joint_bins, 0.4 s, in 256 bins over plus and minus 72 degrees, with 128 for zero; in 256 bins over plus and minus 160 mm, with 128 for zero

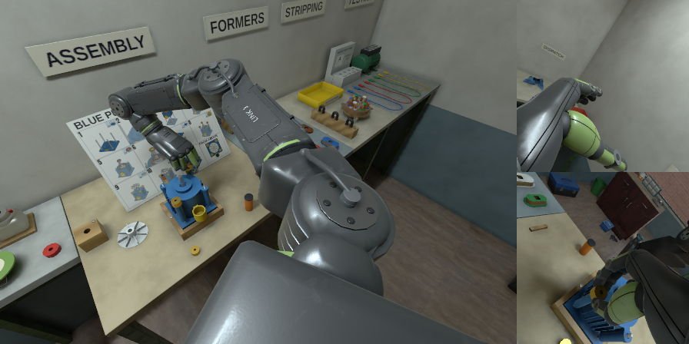R joints 96 43 -119 56 114 -114 -171, 446 -415 961, -8 0 -100, -100 0 8, 14, tips 16 33 123, 26 62 124, 7 64 125, -10 41 63, -21 40 57. L joints 13 109 27 136 44 -73 150, 434 335 1411, 95 -26 -16, -30 -91 -29, 96, tips 15 12 123, 21 -106 124, 4 -106 125, -13 -107 122, -28 -104 102. Torso joints 454. Base. Head -65 45. Camera 58 -73 1425, 30 -64 -71, -91 -43 0

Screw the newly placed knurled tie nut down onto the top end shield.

125 130 133 120 137 128 144 1 126 117 140 129 134 133 129 134 134 128 128 126 128 128 127 128 128 128 128 128 128 128 255 128 128 128 128 128 128 128 128 128 128 128 128 128 128 128 128 128 128 128 128 128
